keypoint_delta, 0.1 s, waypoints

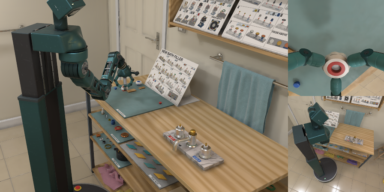R -118 809 1842, 0 100 0, -78 0 -62, 39, tips 0 -28 137, 24 14 136, -24 14 137. Base. Camera 899, 1 42 91, 100 -1 0

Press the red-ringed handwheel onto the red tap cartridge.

R509471501488500491510499508t500506497i493495497m507496497 B500500500
